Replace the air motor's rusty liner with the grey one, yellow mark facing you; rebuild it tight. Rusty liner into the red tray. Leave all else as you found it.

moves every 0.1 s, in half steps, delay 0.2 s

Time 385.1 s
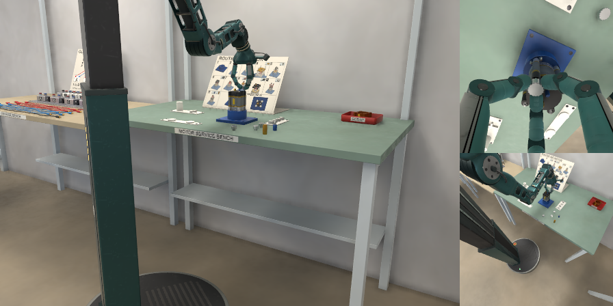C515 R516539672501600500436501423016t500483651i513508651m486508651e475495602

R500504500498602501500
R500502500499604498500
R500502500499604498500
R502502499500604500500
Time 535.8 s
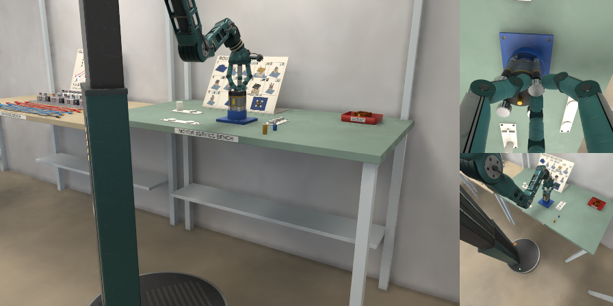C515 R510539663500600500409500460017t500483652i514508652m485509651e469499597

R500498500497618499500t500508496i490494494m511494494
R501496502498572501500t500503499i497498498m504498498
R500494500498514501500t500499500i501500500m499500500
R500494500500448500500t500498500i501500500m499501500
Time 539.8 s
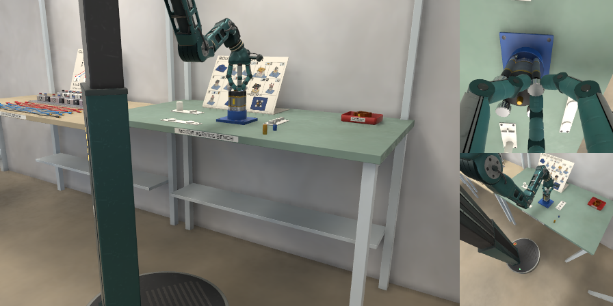C515 R510539662500600500409500459016t500483651i513508651m485508651e469499597

R501498502500618500500t500507497i490494495m510494495
R501496502497572499500t500502499i496498498m504498498
R501494502498512501500t500499500i501500500m499500500
R500496500500448500500t500498500m499501500
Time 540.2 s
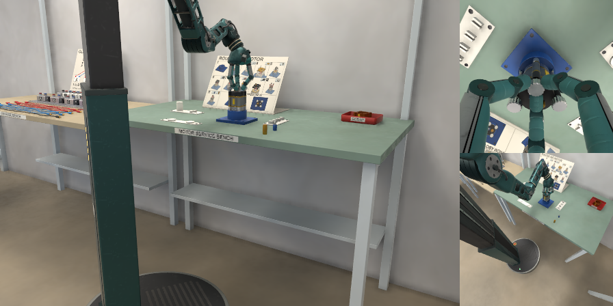C515 R510539663500600501410500544016t500483651i514508651m485508651e471491609

R500498500503402501500i501500500m498501500
R499500498500378500500
R501502497500372500500i500500499
R501504497502372499500
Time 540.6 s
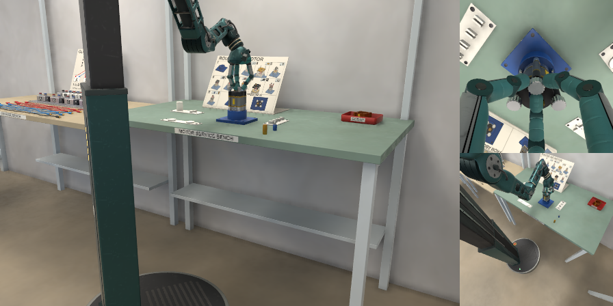C515 R510538663500600500405500532020t500481651i516509652m484509652e470493606

R502504499502382499500t500498501i499499501m501500501
R501500502502426499500i498499501m503499501
R500500500502474499500t500498501
R499500498500502500500t500504499i496497498m504498498
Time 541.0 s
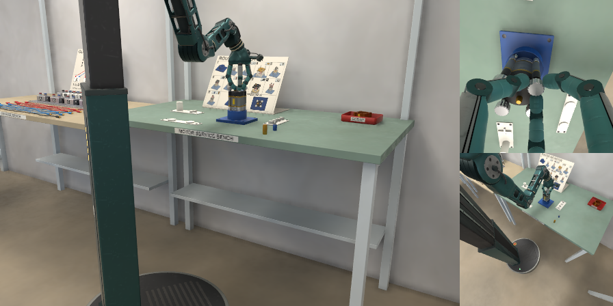C515 R510538663500600500415500447021t500481651i516509651m483510652e469500595

R500500500500516500500t500509497i490494494m510494494
R500500500500554500500t500512495i485492491m515491491
R500500500500598500500t500510495
R500500500500622500500
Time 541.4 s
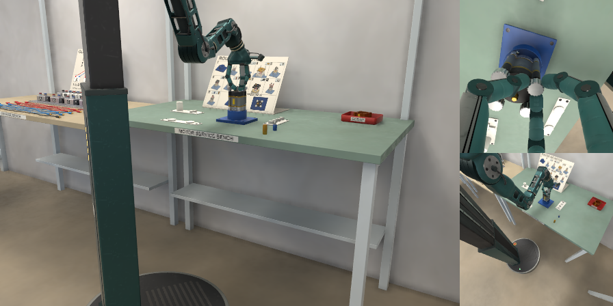C515 R510538662500600500427500431019t500481652i514508652m485509652e469500594

R501498502500626500500
R501498502500626500500
R501498502500618500500
R503498501499578498500
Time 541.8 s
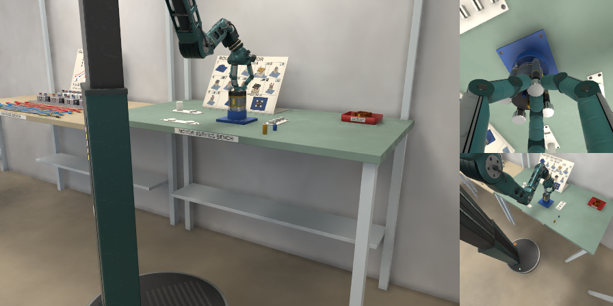C515 R510539662500600500400500502016t500483651i513508651m486508652e469496603

hold
R502498499498506501500
hold
hold
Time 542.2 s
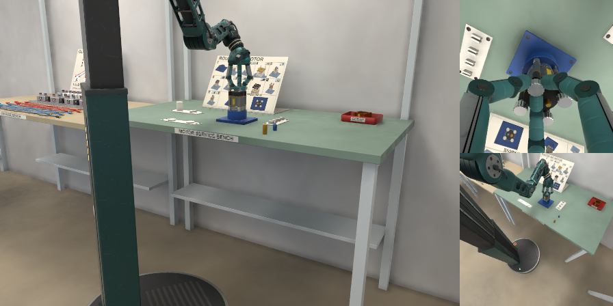C515 R510539663501600500417501556016t500483651i514508651m486508652e472489611

R502496499500492500500t500506497i490495494m511494494
R502494499502480499500t500502499i496498498m504498498
R500494500503440501500t500499500i501500500m499500500
R500496500501400502500t500499500m499501500
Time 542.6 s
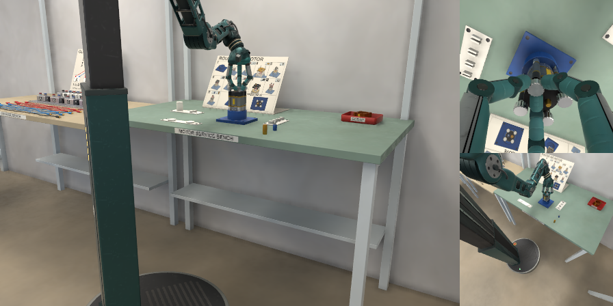C515 R510539663500600499417501556016t500483651i513508651m486508652e472489611

R499500498500378500500t500498500i500500499m498501500
R501504497500374500500t500499500
R499504498500374500500
R502502499502382499500t500500501i500500501m501499501
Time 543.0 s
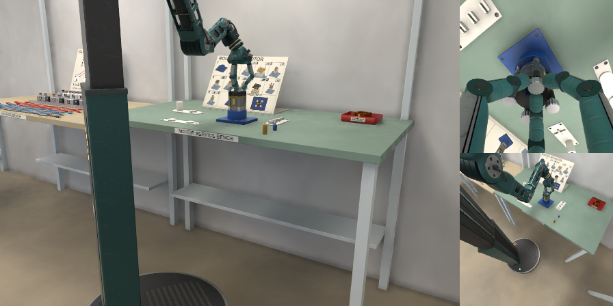C515 R510538663500600500400500499020t500481651i516509652m484509652e469495603

R503500501502426499500t500502501i502501501m503498500
R502500499502474499500t500503501m503498500
R500500500500502500500t500501500i498499500
R497502499501516502500t500504497i492495496m509495495
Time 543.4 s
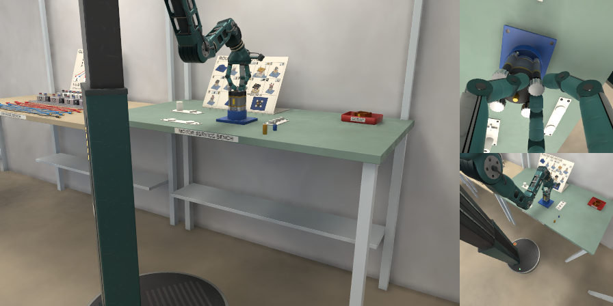C515 R511538663500600500428500431021t500481652i516509652m484509653e470500594

R499502498501554502500t500507496i488493495m512493494
R499500498500596500500t500505497i492495496m509495495
R500500500500622500500t500506497i492495496m510494495
R501500502500628500500t500508497i490494495m511493494
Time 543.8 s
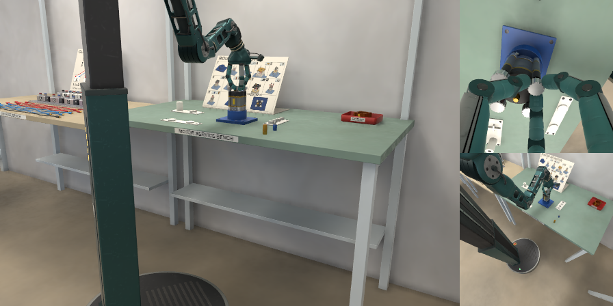C515 R510539663500600500419500442017t500483651i514508651m486508652e469500595

R500500500500626500500t500509496i489493494m513492493
R500498500497616499500t500507497i491495495m510494494
R502496499497572499500t500502499i497498499m503498499
R502494499498514501500t500499500i501500500m499500500
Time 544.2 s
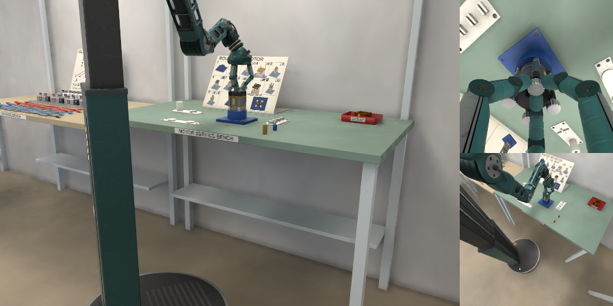C515 R510539663500600501403499525016t500483651i514508651m486508652e470493606

R500494500500448500500t500498500i501501500m499501500
R499496498500400500500t500498500m499501500
R499502498500378500500i500500499
R501504497500374500500
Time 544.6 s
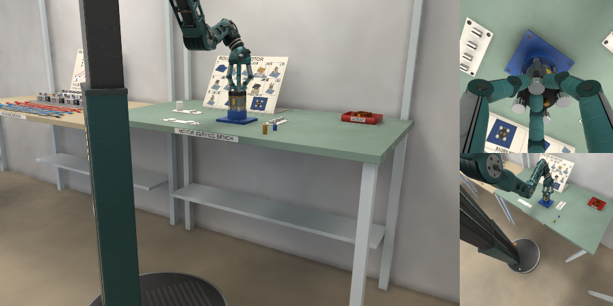C515 R510538663500600500409500541020t500481651i516509652m485509652e471491609

R500504500503374501500t500501500
R503502501503382501500t500500501i500500501m502499500
R503500501504426499500t500503501i498499501
Rt500503501m499500500
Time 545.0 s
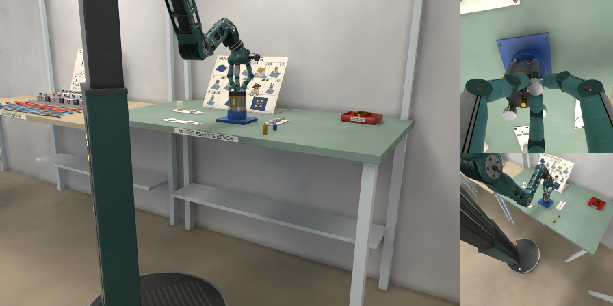C515 R510538662500600499410499457021t500480651i516509651m484509652e469499597

R497500499501500502500t500501499i498499499m505497498
R498500501501514502500t500505497i492496496m511494495
R498500501500554500500t500507496i491495495m512493494
R500500500500598500500i491495495
